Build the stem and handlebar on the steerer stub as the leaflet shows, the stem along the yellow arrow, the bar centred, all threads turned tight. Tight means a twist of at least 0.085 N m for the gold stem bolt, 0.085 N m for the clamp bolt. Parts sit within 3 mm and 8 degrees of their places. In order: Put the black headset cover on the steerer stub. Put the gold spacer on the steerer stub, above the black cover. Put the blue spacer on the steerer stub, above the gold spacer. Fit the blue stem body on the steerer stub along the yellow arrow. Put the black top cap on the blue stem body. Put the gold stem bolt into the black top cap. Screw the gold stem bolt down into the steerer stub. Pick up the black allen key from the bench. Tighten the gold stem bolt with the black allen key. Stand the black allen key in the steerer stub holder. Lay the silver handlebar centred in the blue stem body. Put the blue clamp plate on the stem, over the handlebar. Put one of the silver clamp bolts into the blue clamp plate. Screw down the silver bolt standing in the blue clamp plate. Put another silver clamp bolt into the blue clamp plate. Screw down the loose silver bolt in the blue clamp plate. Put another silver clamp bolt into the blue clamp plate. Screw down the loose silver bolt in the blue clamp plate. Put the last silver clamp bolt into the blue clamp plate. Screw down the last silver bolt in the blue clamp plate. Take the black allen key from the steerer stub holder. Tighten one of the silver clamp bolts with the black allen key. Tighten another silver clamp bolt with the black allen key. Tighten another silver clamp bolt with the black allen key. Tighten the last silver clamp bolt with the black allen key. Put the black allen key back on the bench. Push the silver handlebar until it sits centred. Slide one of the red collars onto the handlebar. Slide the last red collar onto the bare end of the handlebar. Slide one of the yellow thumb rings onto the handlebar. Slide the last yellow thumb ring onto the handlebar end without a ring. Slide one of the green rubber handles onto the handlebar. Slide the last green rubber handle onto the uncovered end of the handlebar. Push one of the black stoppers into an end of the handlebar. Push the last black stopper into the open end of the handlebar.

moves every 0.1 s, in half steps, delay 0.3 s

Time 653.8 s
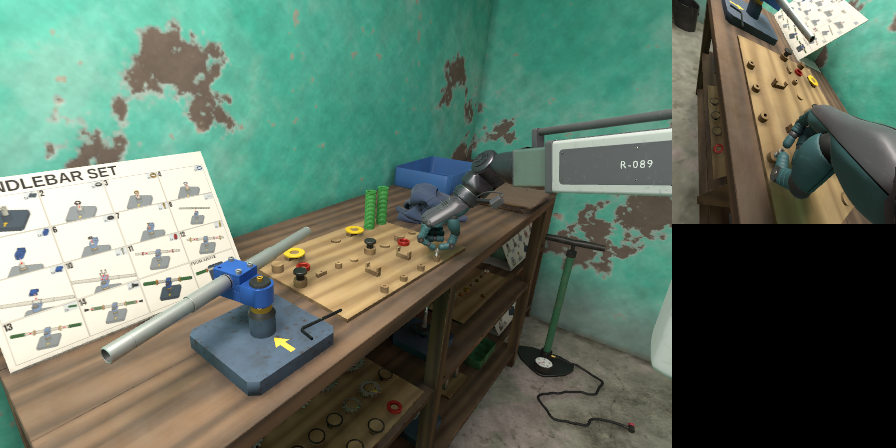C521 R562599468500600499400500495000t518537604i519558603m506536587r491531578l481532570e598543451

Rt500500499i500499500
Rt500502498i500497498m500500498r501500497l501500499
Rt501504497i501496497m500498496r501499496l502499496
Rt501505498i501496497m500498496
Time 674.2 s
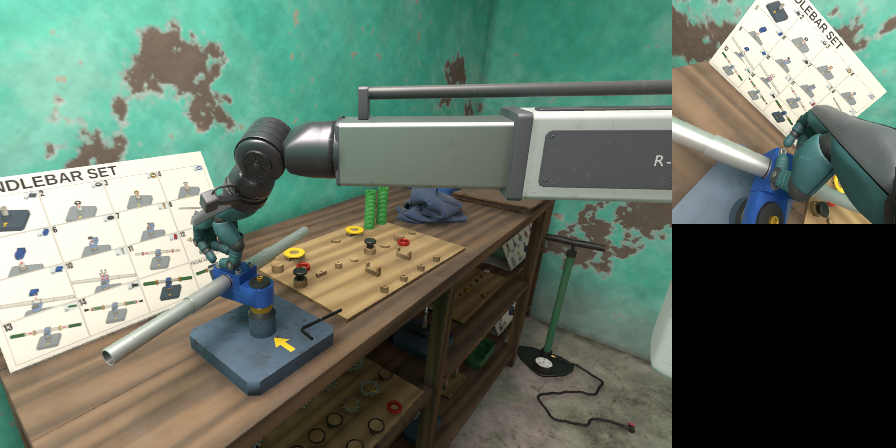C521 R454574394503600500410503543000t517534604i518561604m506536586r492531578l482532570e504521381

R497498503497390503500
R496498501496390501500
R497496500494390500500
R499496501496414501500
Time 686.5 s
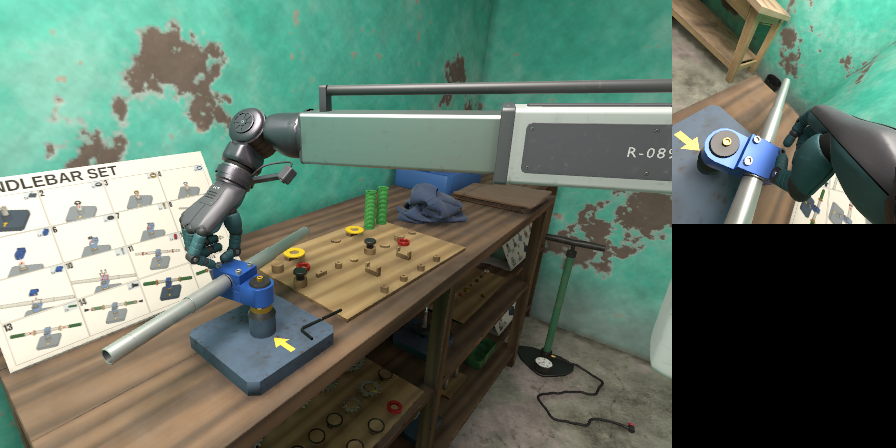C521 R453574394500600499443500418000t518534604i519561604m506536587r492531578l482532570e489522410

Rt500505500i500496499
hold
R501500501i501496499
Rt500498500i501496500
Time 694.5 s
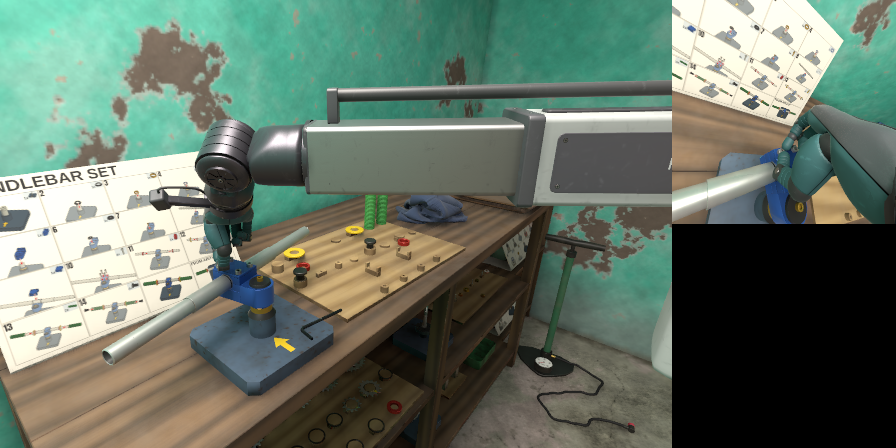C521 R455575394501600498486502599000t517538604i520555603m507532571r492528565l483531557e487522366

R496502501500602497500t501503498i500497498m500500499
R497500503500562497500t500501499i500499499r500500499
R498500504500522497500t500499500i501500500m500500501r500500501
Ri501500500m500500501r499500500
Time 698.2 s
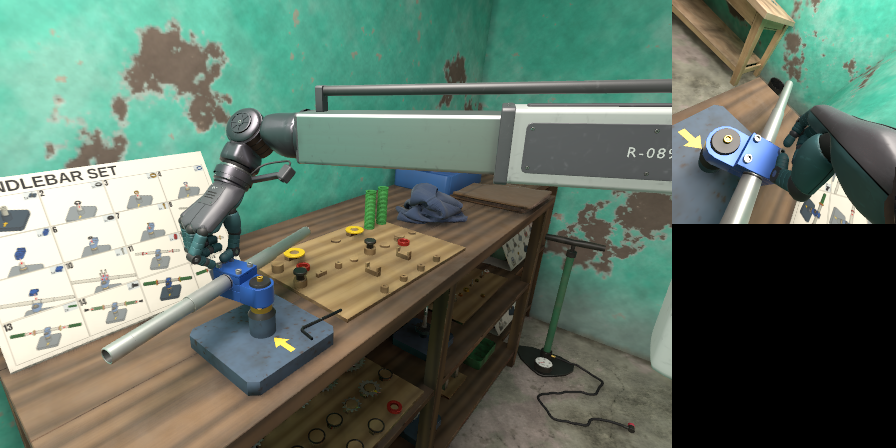C521 R453575394501600499445499417000t517535604i519561604m507536586r491531578l482532570e488522410

Rt500497500i500496499
Rt500502499i500499499
Rt500505499i500498499m500499496r500499496l501500497
Rt501506498i501497498m500498496l501499496
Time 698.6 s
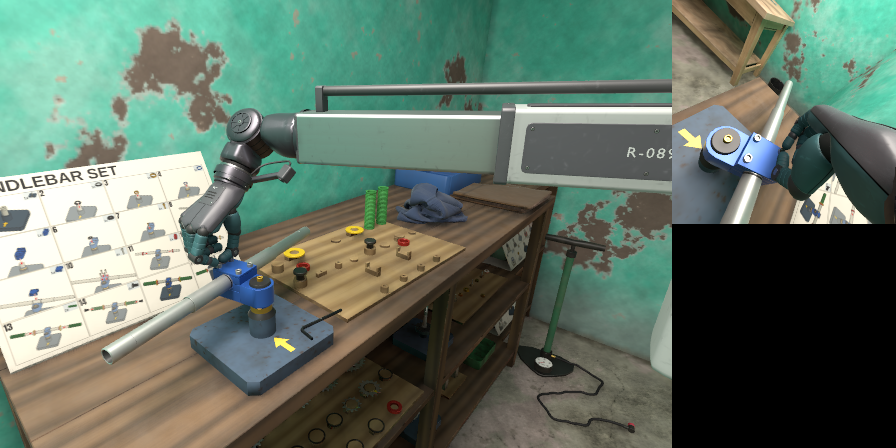C521 R453575394501600499445499417000t517536603i520555603m507536587r491531578l482532570e488522410

R501500501500508500500m500498496r500499496l502499496
R501500501500546500500t501505498i501495498m500498496r500499496l501499496
R503502503501586499500m500498496r500499496l501500496
R503502503501606499500m500499496r500499496l501499496
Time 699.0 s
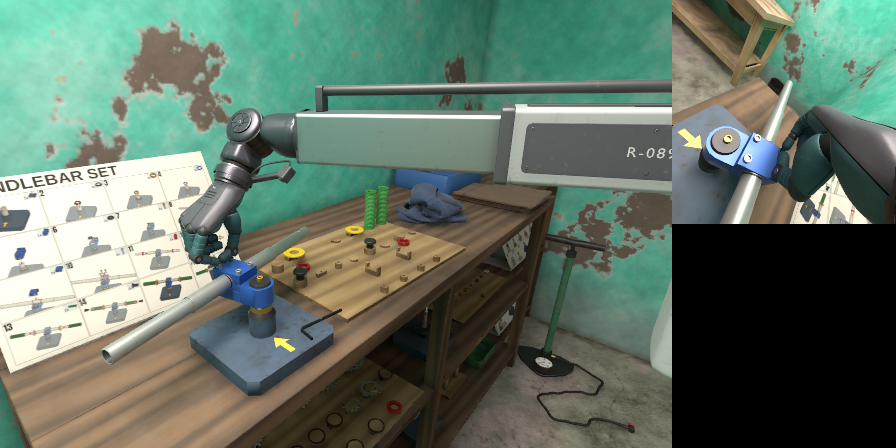C521 R453574394501600499443499418000t518538604i520555603m507534583r492531575l483531566e489522410

R504502502500610500500m500499496r500499496l501500496
R504502502501610501500m500499496r500499496l501500496
R503502500501608501500m500499496r500499496
R503502500503608500500m500499496r500499496l500500498
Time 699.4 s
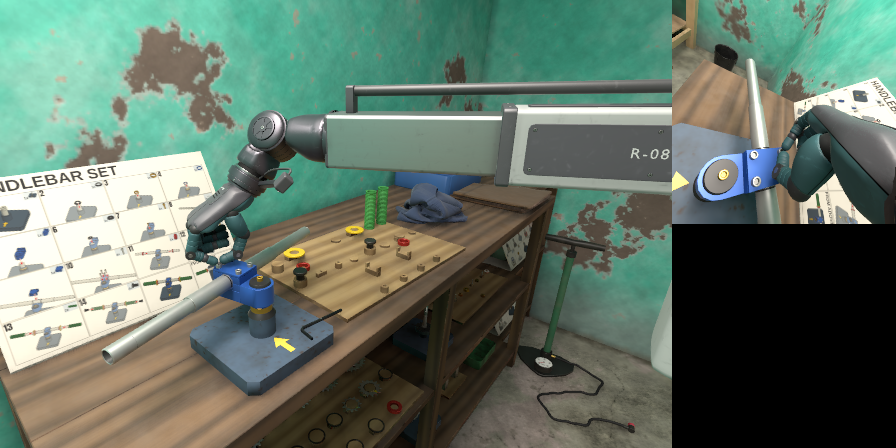C521 R453575395502600499403502477000t518538604i520554603m507533578r492529571l484530561e502522397

R501502499503610500500m500500496r500500496l500500498
R501502499503610500500
R501502499503610500500
R499502499501610499500m500501498r500500497
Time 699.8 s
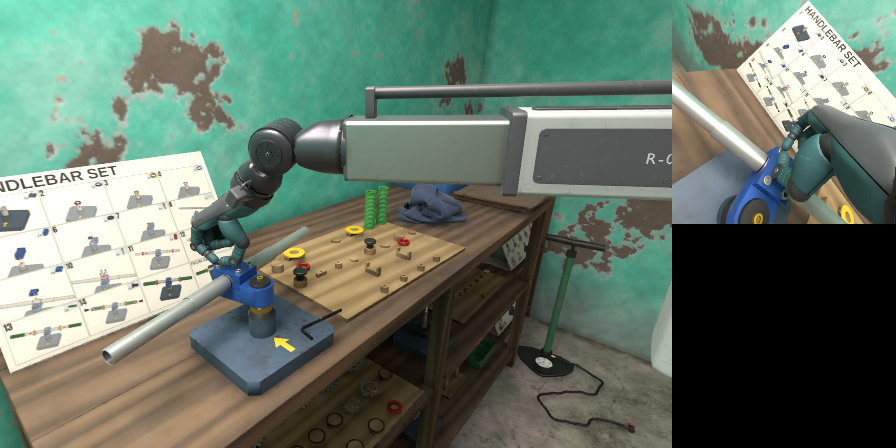C521 R454575395502600498417503556000t517538604i520554603m507532573r492528567l484531557e503522378

R499502499503610497500
R497502500503610497500
R497502500501610499500
R497502500500610497500
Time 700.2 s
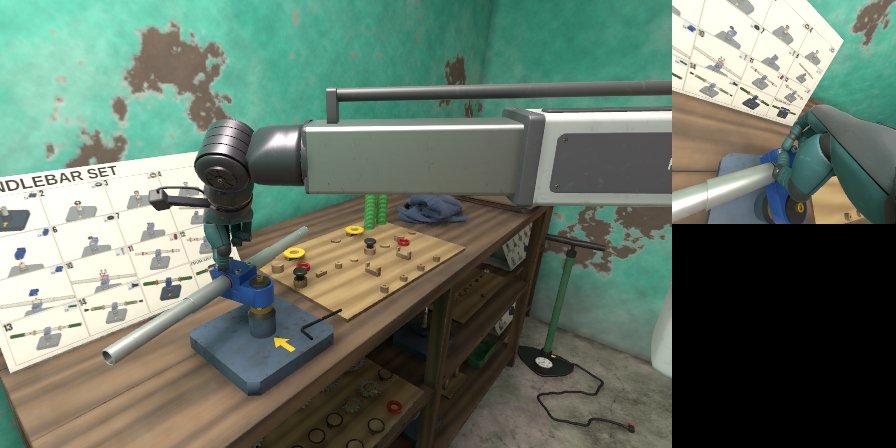C521 R455575394501600498486502599000t517538604i520554603m507533570r492528565l483531556e487522366

R496502501500602497500t501504498i500497497
R497502503500562497500t500501499i500499499r500500499
R498502504500522497500t500499500i501500500r500500501
Ri500500501r499500500
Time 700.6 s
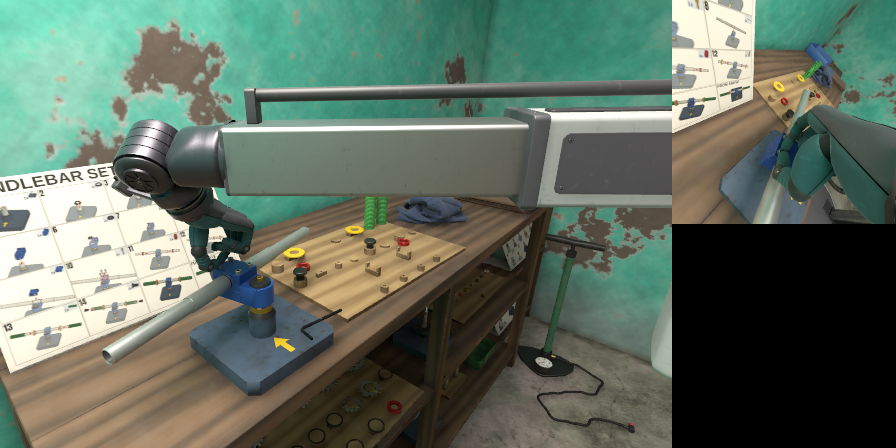C521 R455575393500600499555501584000t517538604i520555603m507533570r492528564l483531556e470522366

Rt500498500i500501500r500500499
R500502503499500499500t500498501r500500499
Rt500496501i499504501
Rt501495502i499508502m500500505r500500503l500500503
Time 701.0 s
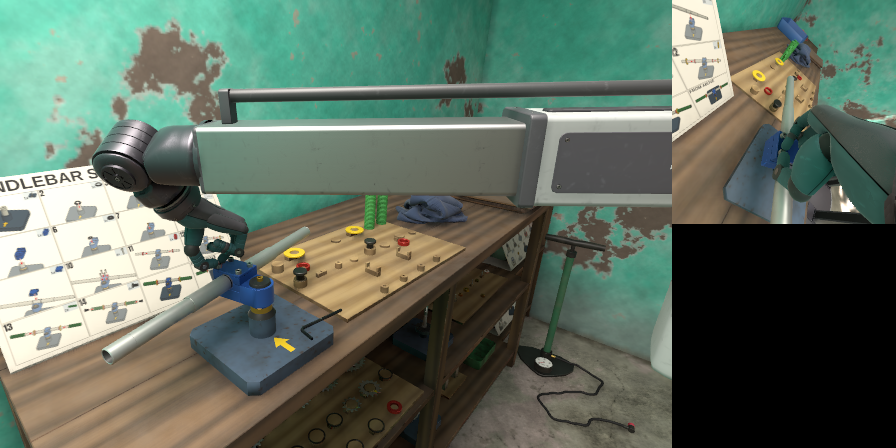C521 R454575393501600499569500572000t517537604i520555603m507533570r492528565l483531556e462522369

R501498501t501497500m500501510r500500505l499500508
Rt501500499i500503500m500502508r499502508l499500507
R501500501500492500500t500502499m499503509r499502507l499501509
R501500504499454501500i500499499m499502508r499501504
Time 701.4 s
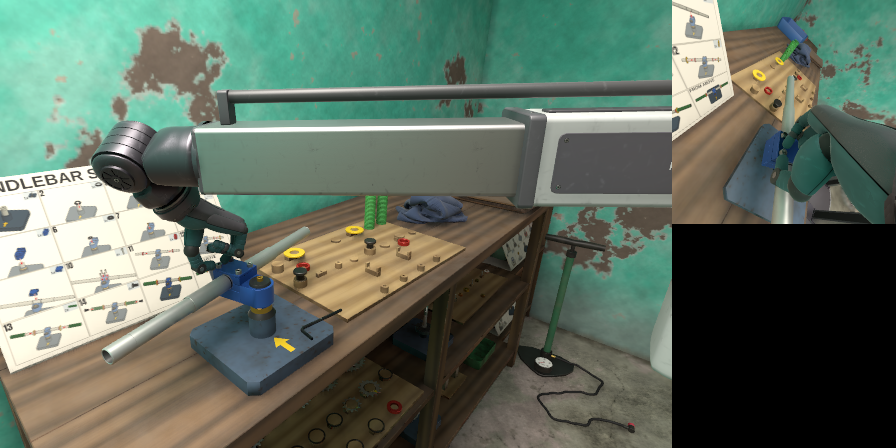C521 R454575393502600499569500572000t517532605i519562605m507533575r492528568l483530559e462523369

R503500503499414501500r500501503l500501505
R504498504500394500500m500501503r500501503
R504498504500390503500m500501502l500501502
R501498504500390503500l500501502
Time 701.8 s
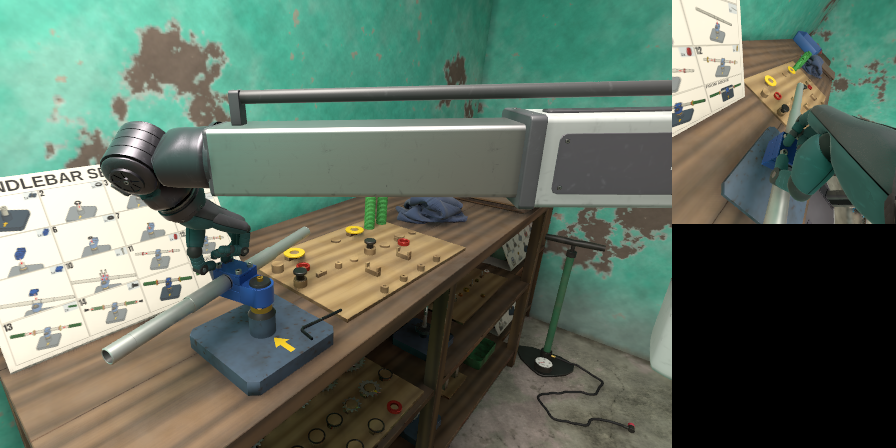C521 R454575394502600498542501591000t517534604i519562604m506535585r491530575l482531567e471522366

R501498504500390503500l500501502
R501500507500390503500
R500500506497390503500
R498498507497392503500
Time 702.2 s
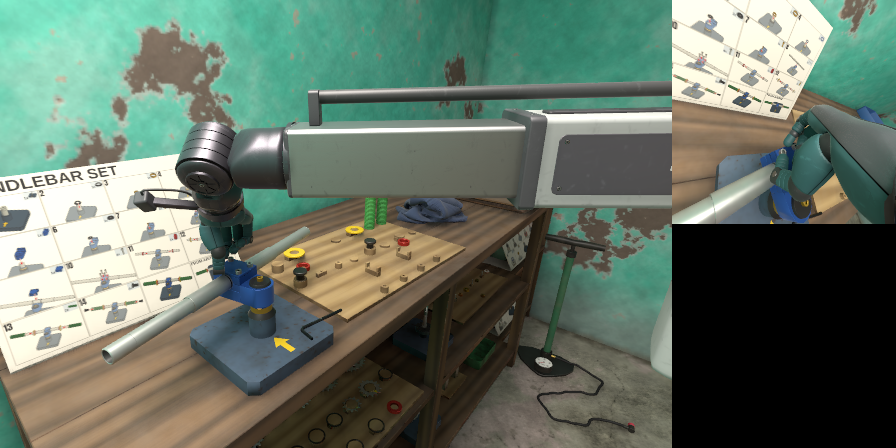C521 R454575394503600499461502592000t517534604i519562604m506536587r491531578l482532570e493522368

R498496507498392504500
R497500508498390504500
R496498507497390503500
R496498504496392501500
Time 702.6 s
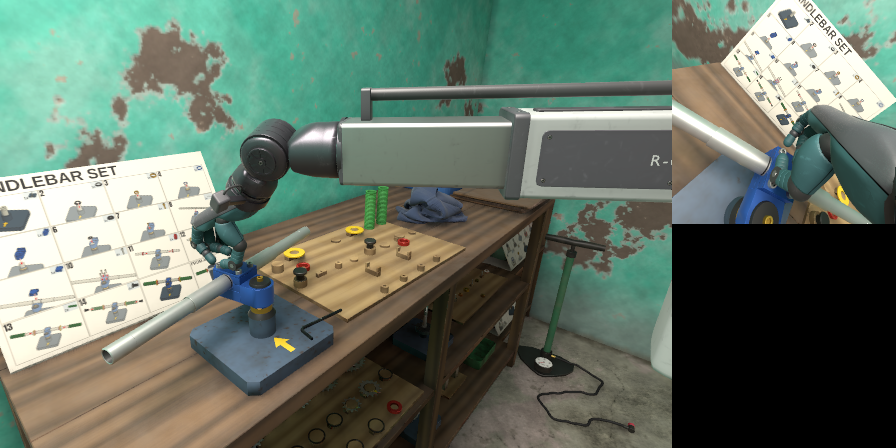C521 R454575395503600499410503543000t517534604i519562604m506536587r491531578l482532570e503522379

R494498503496390501500
R493498501496390501500
R494496500496398501500
R496498501496436501500
